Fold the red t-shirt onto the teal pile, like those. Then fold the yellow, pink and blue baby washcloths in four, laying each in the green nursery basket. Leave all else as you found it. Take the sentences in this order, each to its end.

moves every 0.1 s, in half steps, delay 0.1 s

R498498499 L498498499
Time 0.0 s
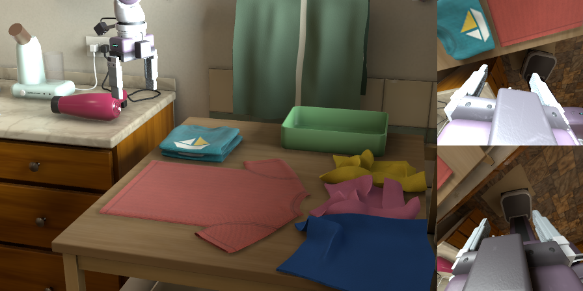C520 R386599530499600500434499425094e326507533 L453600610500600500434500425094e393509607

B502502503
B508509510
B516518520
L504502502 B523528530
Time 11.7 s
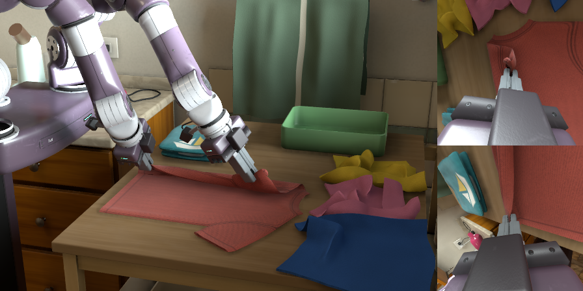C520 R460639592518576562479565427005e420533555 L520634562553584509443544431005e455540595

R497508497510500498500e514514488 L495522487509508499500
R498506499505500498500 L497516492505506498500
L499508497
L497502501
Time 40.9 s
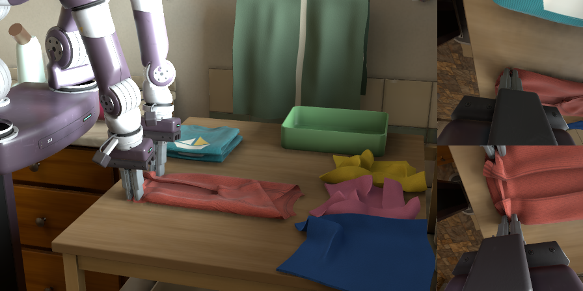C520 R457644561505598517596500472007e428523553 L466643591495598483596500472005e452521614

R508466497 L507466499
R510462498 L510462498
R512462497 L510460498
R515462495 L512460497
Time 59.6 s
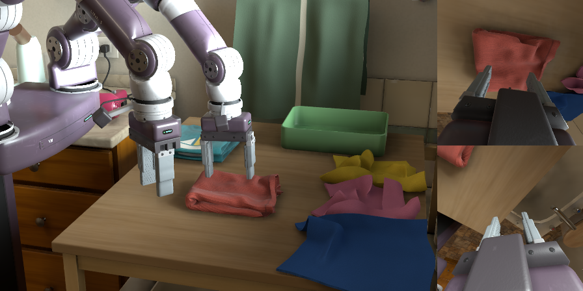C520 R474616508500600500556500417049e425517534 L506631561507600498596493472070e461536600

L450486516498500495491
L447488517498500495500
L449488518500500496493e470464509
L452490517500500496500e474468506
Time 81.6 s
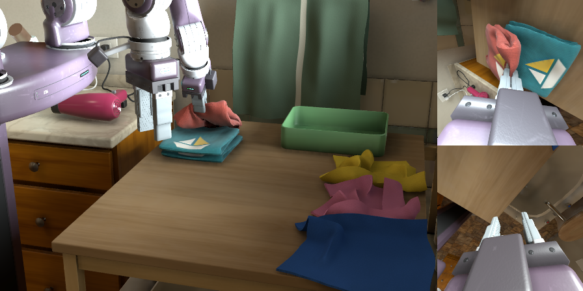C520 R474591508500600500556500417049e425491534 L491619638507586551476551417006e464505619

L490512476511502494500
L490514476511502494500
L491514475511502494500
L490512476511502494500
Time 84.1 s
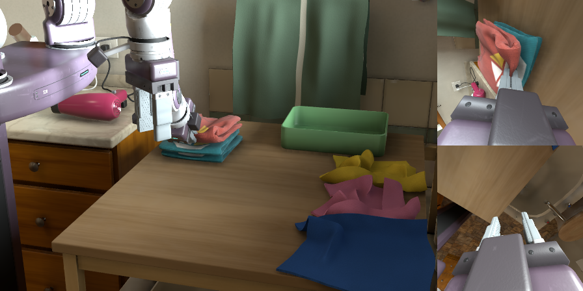C520 R474591508500600500556500417049e425491534 L485631619521565573483576437006e460528591

L494504493495494502500
L494504493493492501500
L494504493493494501500
L496504494496494500500
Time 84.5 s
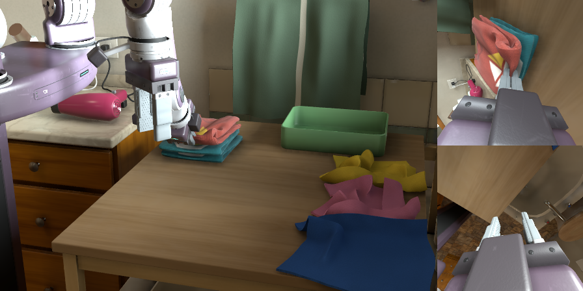C520 R474591508500600500556500417049e425491534 L485632617517568571485573433006e460527591

L496502494496496500500
L497502497496498500510
L497500501497498501504
L499496508499498502504
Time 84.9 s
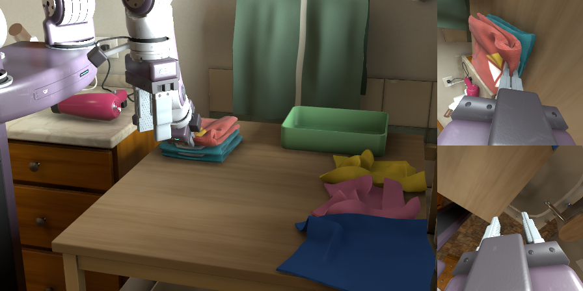C520 R474591508500600500556500417049e425491534 L484633616515570569486571431016e460527591

L501492509
L501490509500500500518
L499490508
L499492508
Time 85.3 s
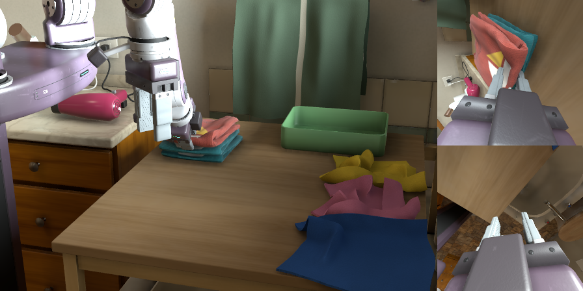C520 R474591508500600500556500417049e425491534 L484632617514571569486571431030e461526593

hold
hold
L497498497498500499500
L497494492
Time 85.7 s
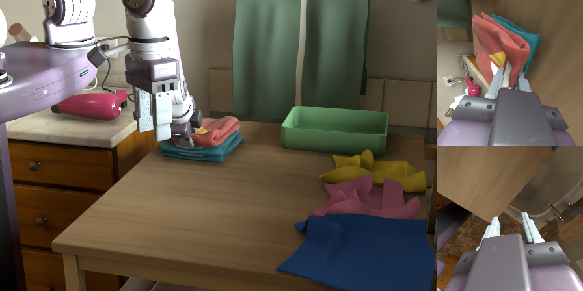C520 R474591508500600500556500417049e425491534 L484631618514571570486571431030e461525593

L494492484496500500500
L492490479
L490486476493500501500
L491484475493500501500
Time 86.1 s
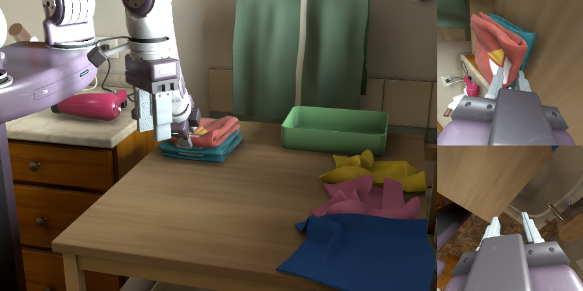C520 R474591508500600500556500417049e425491534 L483629615514572568486569429030e459523592

L491486475493500501500
L493486475490500502500
L494484478488500503500
L496482479486500503500
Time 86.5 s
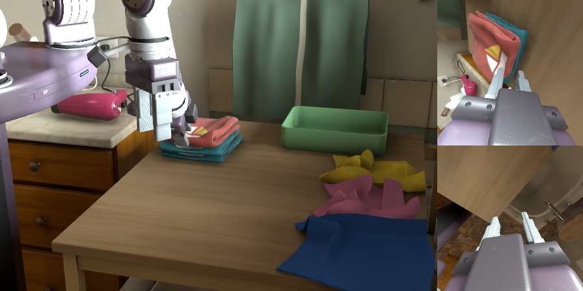C520 R474591508500600500556500417049e425491534 L482626609513576563485565425030e457519592

L499478478481500503500
L500476478476500505500
L502474479472500505500
L505474478472498505500
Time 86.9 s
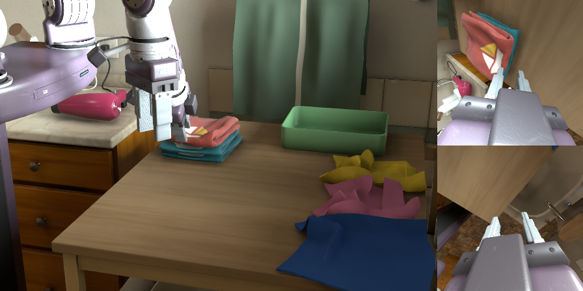C520 R474591508500600500556500417049e425491534 L481622604511584553483554417030e455512596

L505474478472498505500
L506474481472500505500
L505476483474500504500
L504480484479500504500
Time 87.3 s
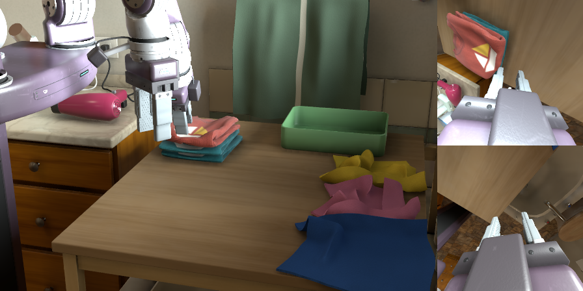C520 R474591508500600500556500417049e425491534 L482617599507594534482535408030e454503603

L503486488483500504500
L503488493488500503500
L501492498493500501500
hold
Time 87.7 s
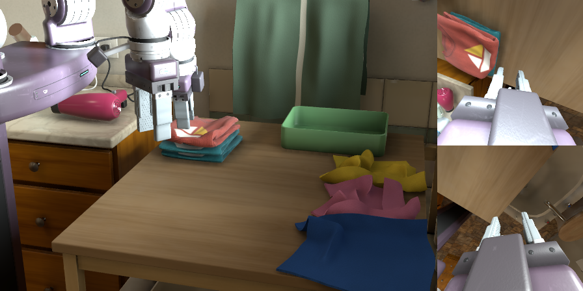C520 R474591508500600500556500417049e425491534 L484614596505598522481522404030e454499607

hold
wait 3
L497500503
hold
hold
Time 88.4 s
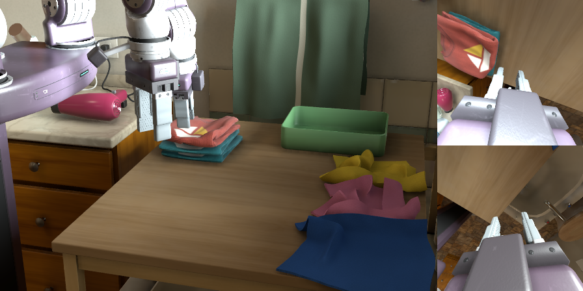C520 R474591508500600500556500417049e425491534 L483614596505598521481521404030e453499608

L498500504
L493502512497500501500
L487504521494502500504
L482506532492504499500
L477508538492504499503
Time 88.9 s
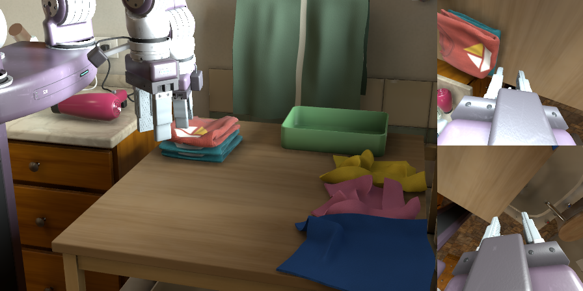C520 R474591508500600500556500417049e425491534 L482614598505598519480519404034e453498609

L475508544492504499500
L472510547489504500503
L471512548489504500500
L471512548489504500500
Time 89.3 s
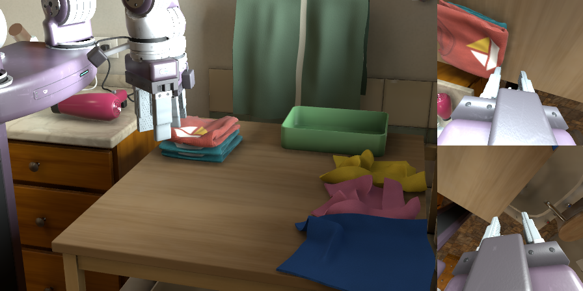C520 R474591508500600500556500417049e425491534 L477617607506599511477513403040e453495615

L471512548489504500500
L472510547490504498504
L474508541492504499500
L475508533492504499500
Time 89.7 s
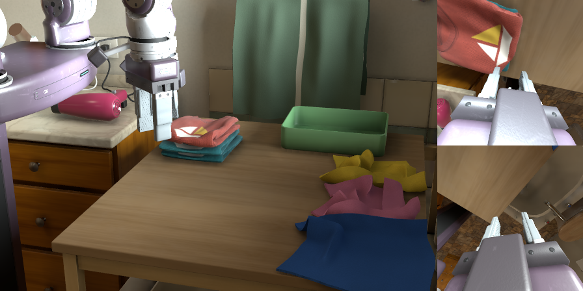C520 R474591508500600500556500417049e425491534 L472620617507600503474505403044e453495623

L481506525494502500500
L488504519496502500500
L493502512
L496500505
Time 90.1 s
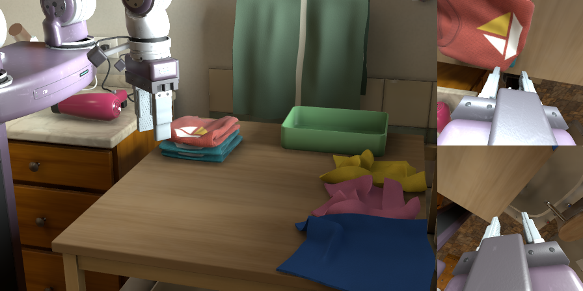C520 R474591508500600500556500417049e425492534 L468621622507600498472500404044e451496629

hold
hold
L502498501500492500500
L506496500502486501497
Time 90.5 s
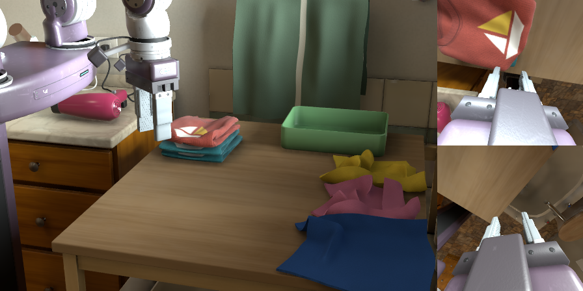C520 R474591508500600500556500417049e425491534 L468621623507600498472500404044e451496629

L510496502501480503500
L513496501499476502500
L513496499499472502500
L513494499499470502497
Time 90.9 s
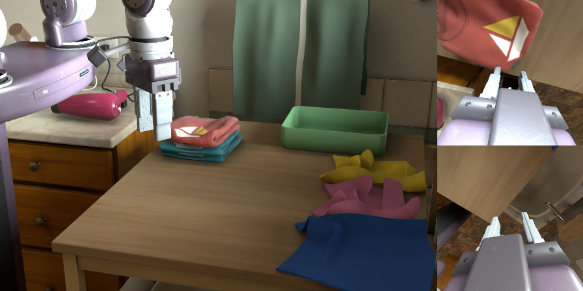C520 R474591508500600500556500417049e425491534 L470621623506600499486500401041e454495628

L513494501501468503500
L514496502501468503497
L515496500500466500500
L515496500500466500500
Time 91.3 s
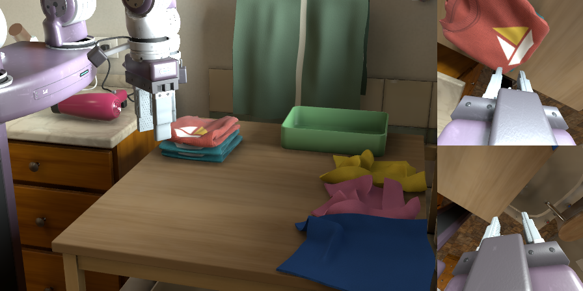C520 R474591508500600500556500417049e425491534 L473620623504600500509500400035e459494627

L515496500499466502500
L513496499499466502495
L513498499499468502500
L511498500500470500500e500504504
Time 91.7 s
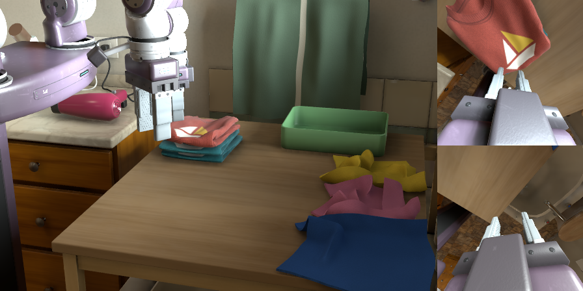C520 R474591508500600500556500417049e425491534 L476619622502600501534500406030e462494627

Re503498499 L511498500498470499500e495504507
L508498501498470499495
L509500499500468500500
L509502499499466502500
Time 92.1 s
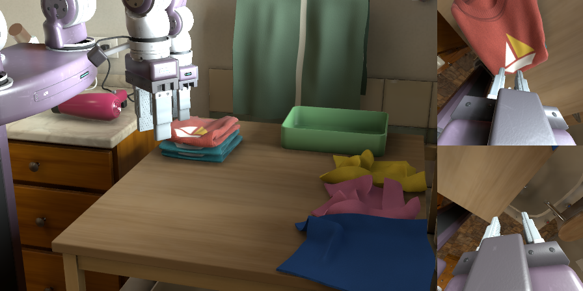C520 R474591508500600500556500417049e425491534 L479619622502600501554500416025e461495628

L509502499499466502500
L509502499500464500495
L509502499500466500500
L506504500498466499500
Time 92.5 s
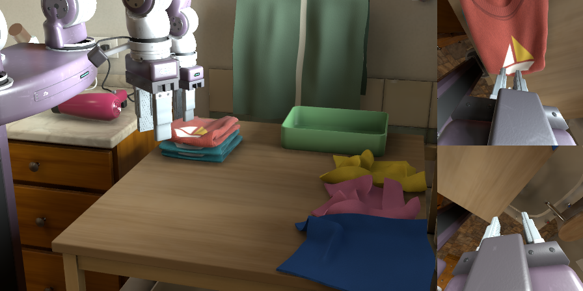C520 R474591508500600500556500417049e425491534 L481620622500600501574500433020e463496628

L506506500498466499500
L506506500500468500496
L506506500500472500500
L504506500500474500500
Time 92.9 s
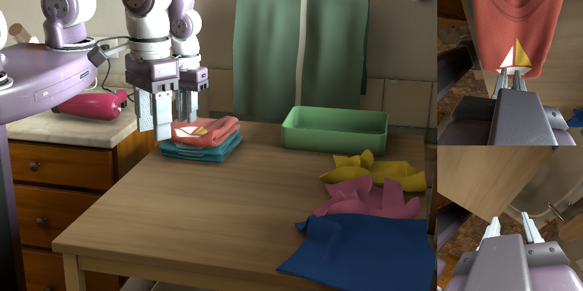C520 R474591508500600500556500417049e425491534 L483621622500600500588500453016e464498628

L504506500500478500500
L503506499498484499500
L502508501498488499500
L499510502500492500500
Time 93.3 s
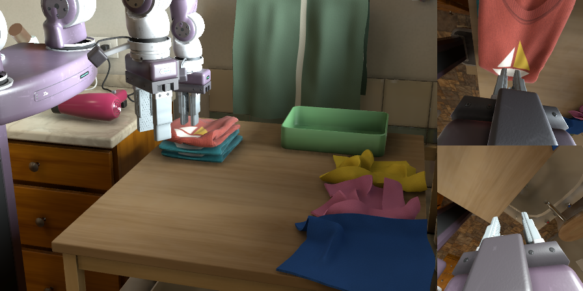C520 R474591508500600500556500417049e425491534 L484623621500600500595500468016e466499628

L499512502
L498516499
L500522500
L500528500
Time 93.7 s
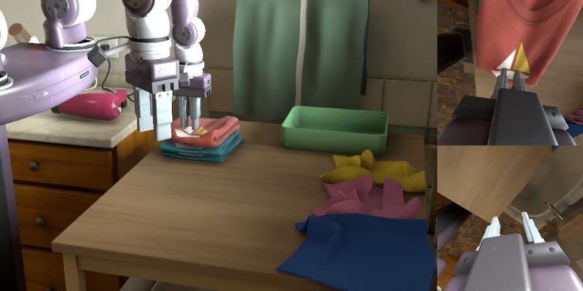C520 R474591508500600500556500417049e425491534 L484626622500600500596500472016e468502627

L497530501
L497528501
L497522501501500498497
L497516501501500498510
